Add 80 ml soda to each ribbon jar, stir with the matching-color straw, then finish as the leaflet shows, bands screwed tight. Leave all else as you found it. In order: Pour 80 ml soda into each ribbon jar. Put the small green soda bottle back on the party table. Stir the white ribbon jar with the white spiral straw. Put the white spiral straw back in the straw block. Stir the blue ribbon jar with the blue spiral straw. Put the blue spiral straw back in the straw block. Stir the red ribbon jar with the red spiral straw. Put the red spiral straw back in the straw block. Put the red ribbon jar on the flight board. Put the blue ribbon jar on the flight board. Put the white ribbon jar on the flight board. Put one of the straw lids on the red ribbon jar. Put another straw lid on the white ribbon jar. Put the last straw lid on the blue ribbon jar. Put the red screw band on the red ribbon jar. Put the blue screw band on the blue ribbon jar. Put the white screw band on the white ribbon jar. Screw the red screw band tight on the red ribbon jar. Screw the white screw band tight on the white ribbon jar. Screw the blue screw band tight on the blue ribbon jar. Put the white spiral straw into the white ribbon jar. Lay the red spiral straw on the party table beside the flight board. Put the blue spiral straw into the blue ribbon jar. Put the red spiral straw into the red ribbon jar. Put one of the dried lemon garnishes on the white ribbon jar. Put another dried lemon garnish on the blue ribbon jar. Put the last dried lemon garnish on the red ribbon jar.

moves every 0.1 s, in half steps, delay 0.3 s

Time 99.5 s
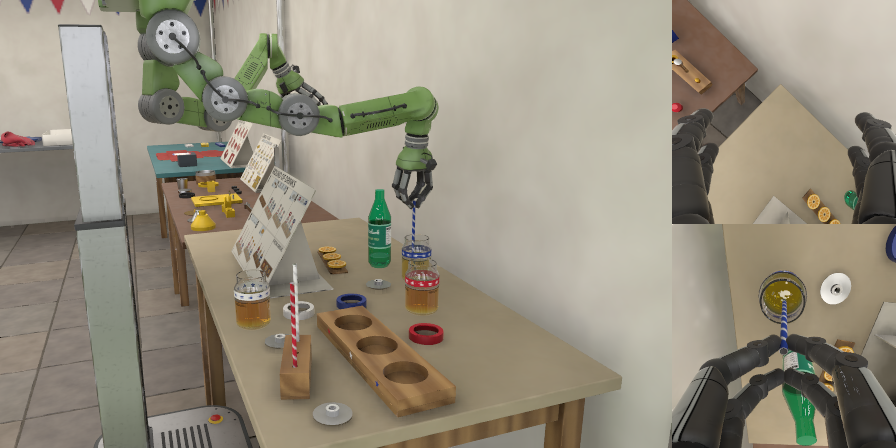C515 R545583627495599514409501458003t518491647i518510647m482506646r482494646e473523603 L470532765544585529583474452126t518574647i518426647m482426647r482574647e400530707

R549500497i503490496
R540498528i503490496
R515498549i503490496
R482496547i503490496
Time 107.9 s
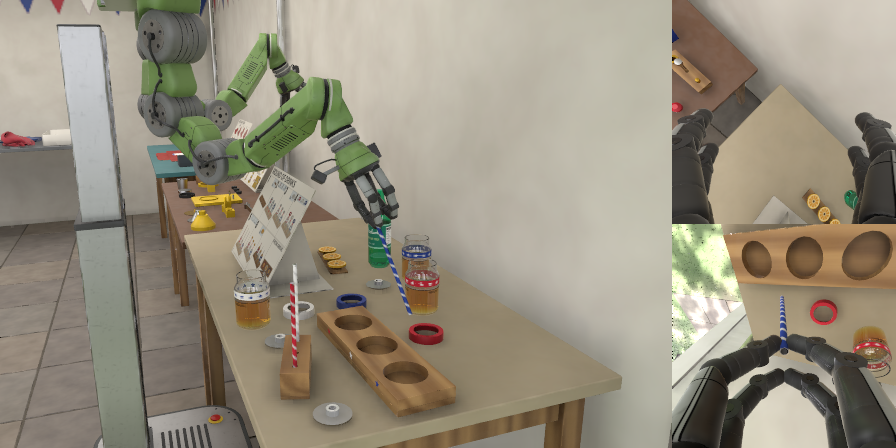C515 R517566520544587479476534591003t518491647i518510647m482506646r482494646e433546572 L470532765544585530583474452126t518574647i518426647m482426647r482574647e401530707

R416494428527544517500i504490496
R415494430526542519500i504490496
R417496431526542519500i504490496
R434504445520534513500i504490496
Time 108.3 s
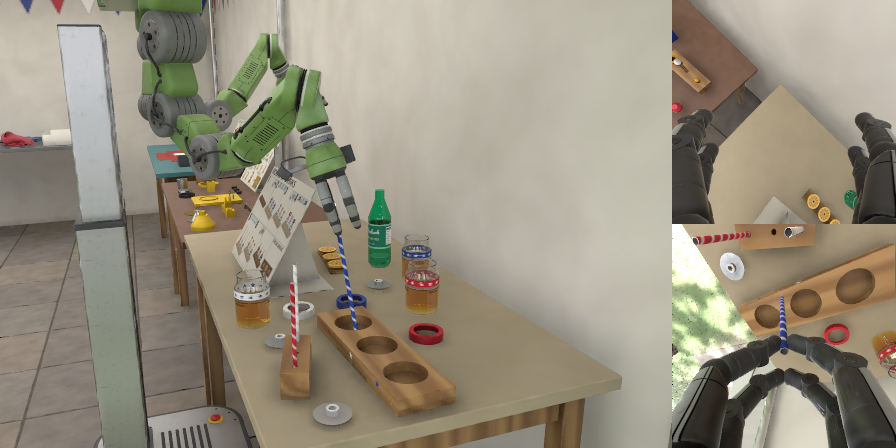C515 R499566504528594483507515599003t518491647i518510647m482506646r482494646e432542565 L470532765544585530583474451126t518574647i518426647m482426647r482574647e401530707

R461518470511518508500i504490496
R485520490504506505500i504490496
R496510500i504490496
Ri504490496
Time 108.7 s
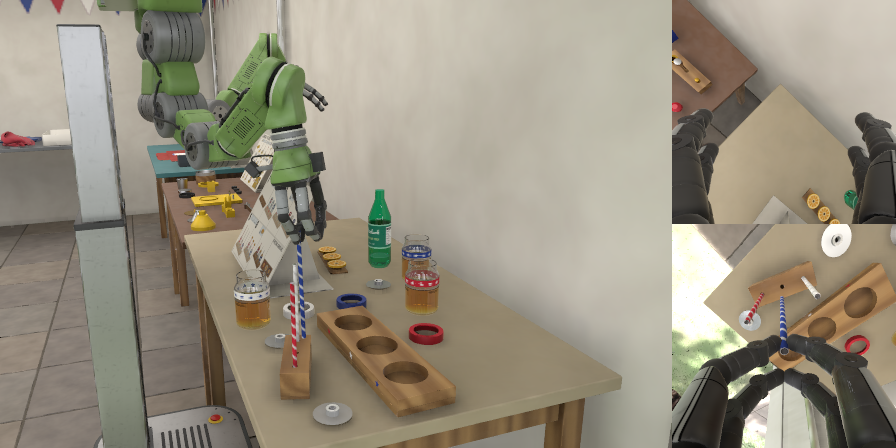C515 R483567491515599494533501594003t518491647i518510647m482506646r482494646e432535554 L470532764544585530583474451126t518574647i518426647m482426647r482574647e401530707

Ri504490496
Ri504490496
Ri504490496
Ri504490496
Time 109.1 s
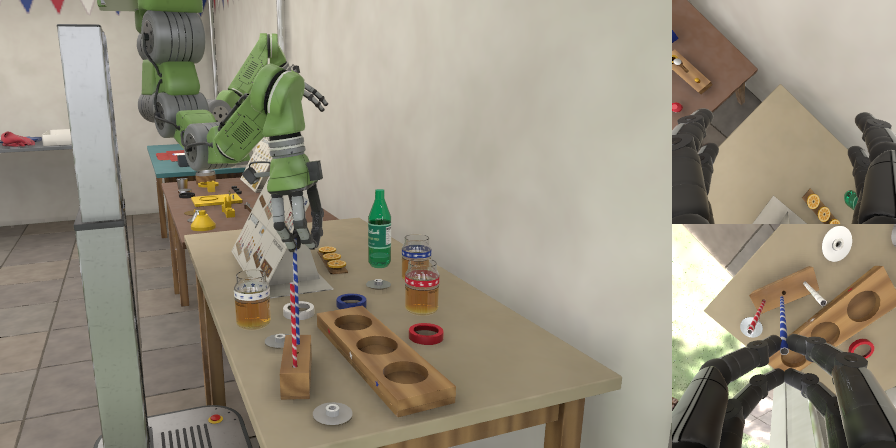C515 R482569491514599495534500594003t518491647i518510647m482506646r482494646e432535553 L470532765544585530583474452126t518574647i518426647m482426647r482574647e401530707

R496496503i504490496
Ri504490496
Ri504490496
Ri504490496
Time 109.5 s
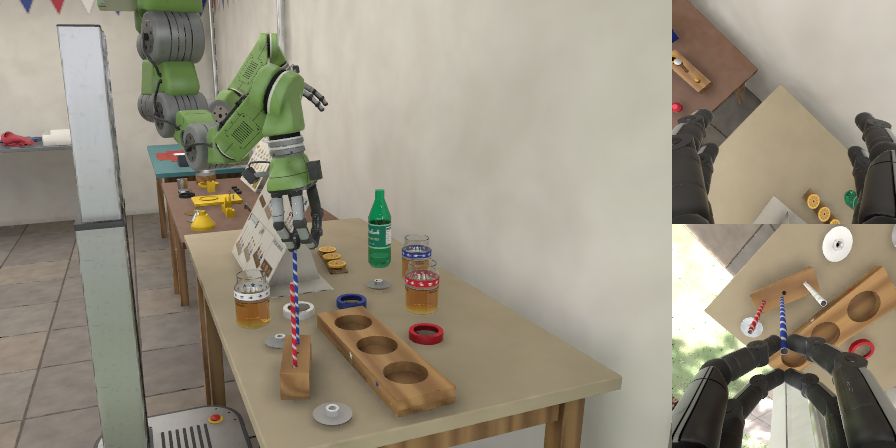C515 R482569491514599495534500594003t518491647i518510647m482506646r482494646e432535553 L470532764544585530583474451126t518574647i518426647m482426647r482574647e401530707

Ri504490496
R497500501i504490496
R497504501i504490496
R496508503i504490496
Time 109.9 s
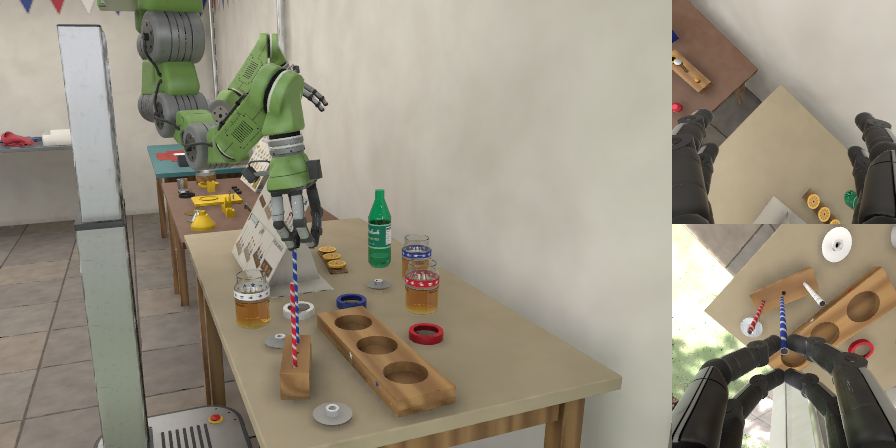C515 R482569491514599495534500594003t518491647i518510647m482506646r482494646e432535553 L470532765544585530583474452126t518574647i518426647m482426647r482574647e401530707

R496514507i504490496
R495520509i504490496
R494516506i504490495
R495508504i504490495
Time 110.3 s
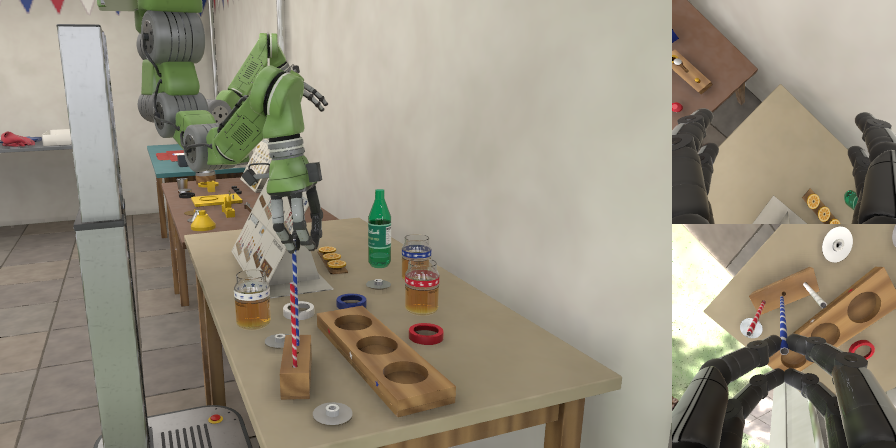C515 R482571492514599495534500594003t518491647i518510647m482506646r482494646e432536553 L470532764544585530583474451126t518574647i518426647m482426647r482574647e401530707

Ri504490496
Ri504490496
Ri504490496
Ri504490496
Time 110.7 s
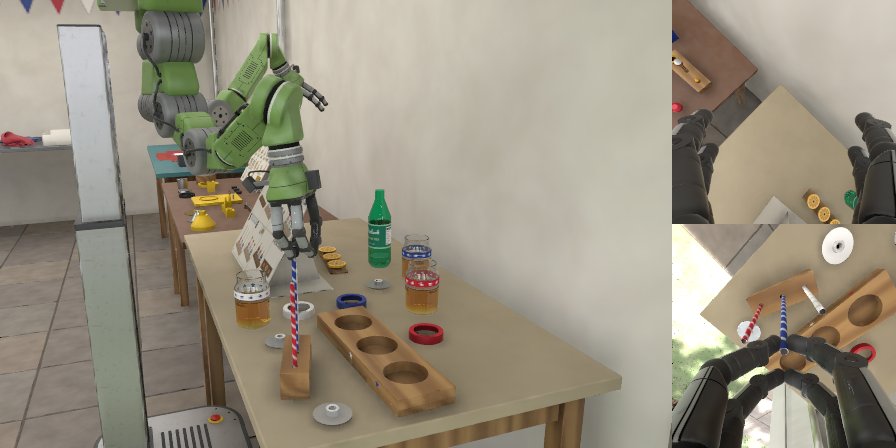C515 R482574493514599495534500594003t518491647i518510647m482506646r482494646e431538555 L470532764544585530583474451126t518574647i518426647m482426647r482574647e401530707

Ri504490496
R496500498i504490496
R496500495i504490496
R497498496i504490496
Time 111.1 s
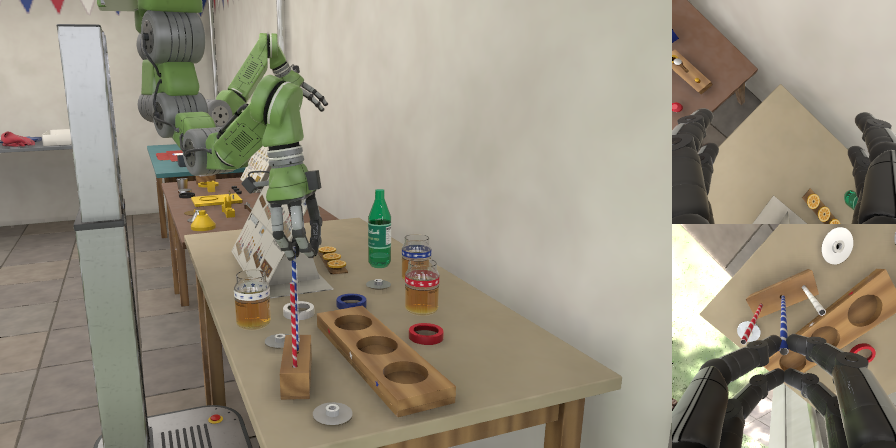C515 R482574493514599495534500594003t518491647i518510647m482506646r482494646e431538555 L470532764544585530583474452126t518574647i518426647m482426647r482574647e401530707

Ri504490496
Ri504490496
Ri504490496
Ri504490496
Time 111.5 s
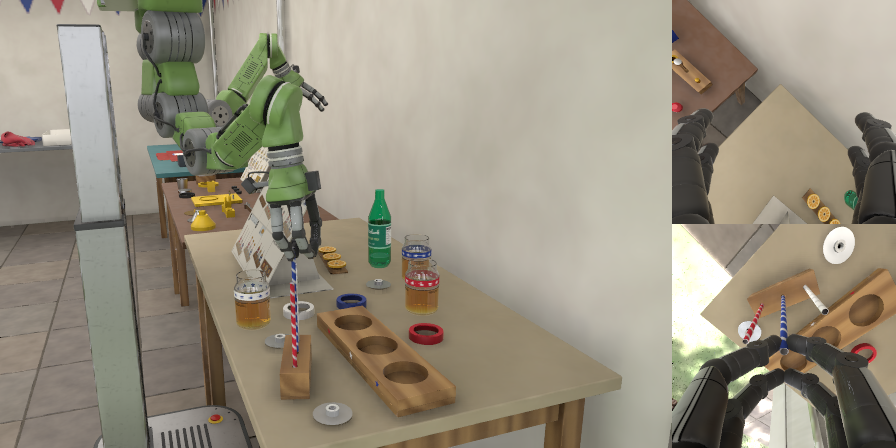C515 R482574492514599495534500594003t518491647i518510647m482506646r482494646e431538554 L470532764544585530583474451126t518574647i518426647m482426647r482574647e401530707

Ri504490496
R496500500i504490496
R496504500i504490496
R497508501i504490496
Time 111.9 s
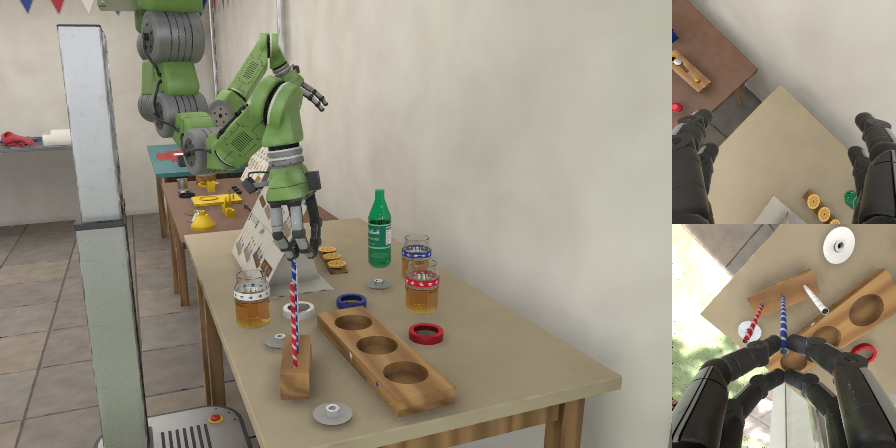C515 R482574492514599495534500594003t518491647i518510647m482506646r482494646e431538554 L470532764544585530583474452126t518574647i518426647m482426647r482574647e401530707

Ri504490496
R497500501i504490496
Ri504490496
Ri504490496
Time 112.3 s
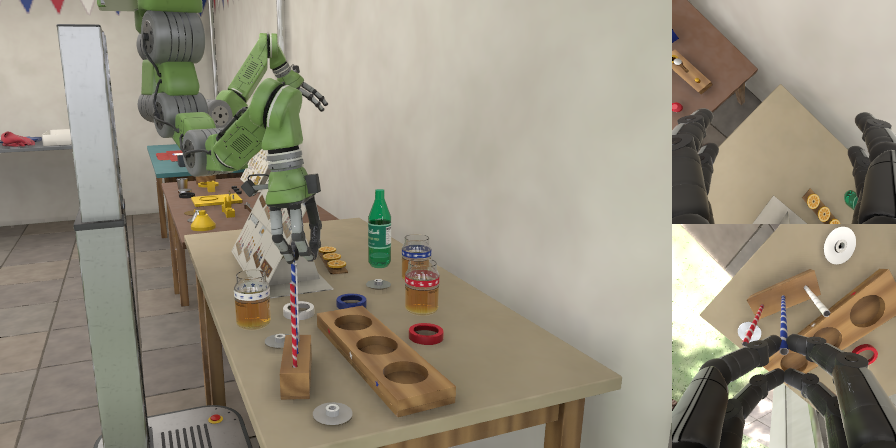C515 R481575492514599495534500594003t518491647i518510647m482506646r482494646e431539555 L470532764544585530583474451126t518574647i518426647m482426647r482574647e401530707

Ri504490496
R497506501i504490496
R497518501i504490496
R497528501i504490496
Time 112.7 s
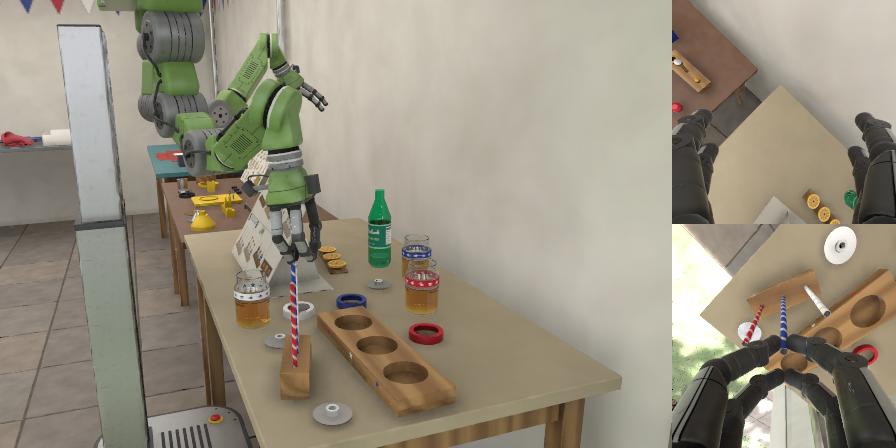C515 R481575492514599495534500594003t518491647i518510647m482506646r482494646e431539555 L470532764544585530583474451126t518574647i518426647m482426647r482574647e401530707

R496534500i504490496
R494534499i504490496
R495528497i504490496
R496514498i504490496
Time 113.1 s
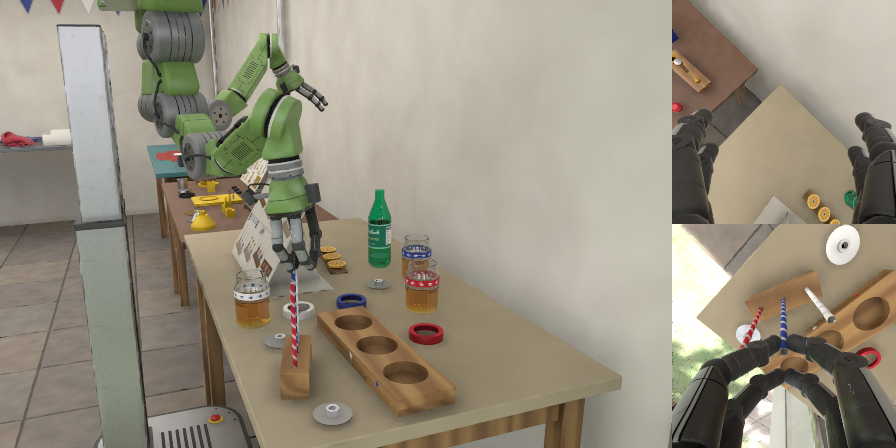C515 R481580492514599495534500594003t518491647i518510647m482506646r482494646e430540555 L470532764544585530583474452126t518574647i518426647m482426647r482574647e401530707

R496504500i504490496
Ri504490496
Ri504490496
Rt500505498i503493497m500495498r500505498
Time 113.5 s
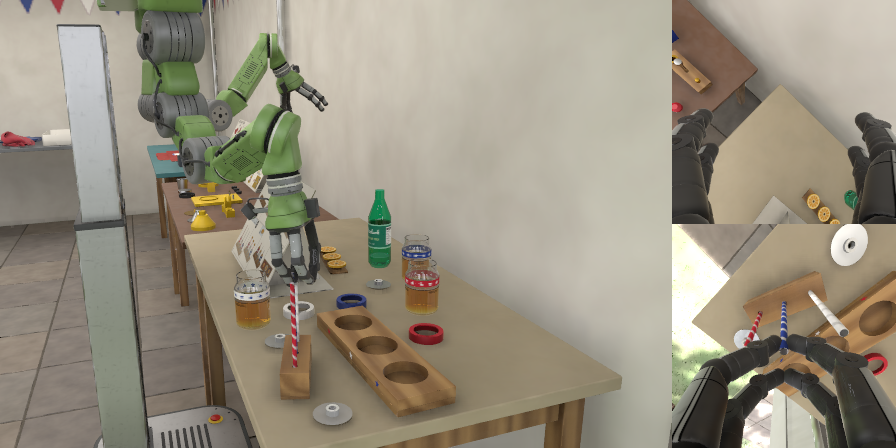C515 R481585491514599495534500594003t518491647i518510647m482506646r482494646e430543556 L470532764544585530583474451126t518574647i518426647m482426647r482574647e401530707

Rt500502499i501497499m500498499r500502499
Rt500499500i500501500m500501500r500499500
Ri500501500m500501500r500499500
Rt500498500i500502500m500502500r500498500
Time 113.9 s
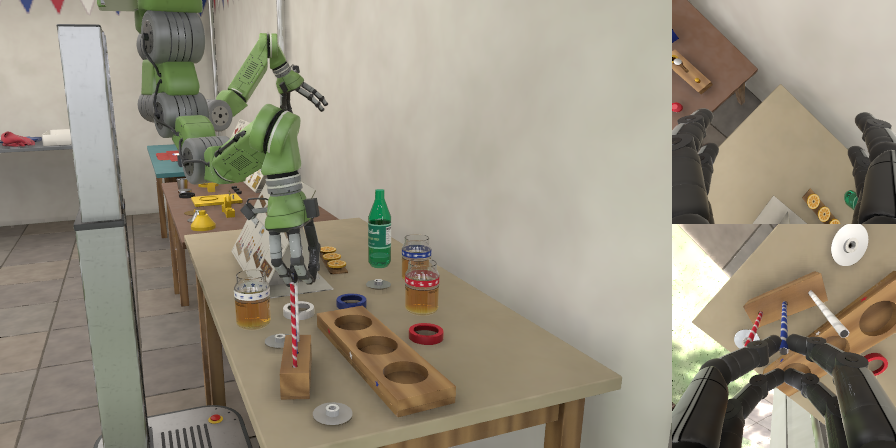C515 R481585491514599495534500594003t518491647i518510647m482506646r482494646e430543556 L470532764544585530583474452126t518574647i518426647m482426647r482574647e401530707

Rt500498500i500502500m500503500r500497500
Rt500494500i500505500m500507500r500493500
Rt500491500i500508500m500511501r500489501
hold
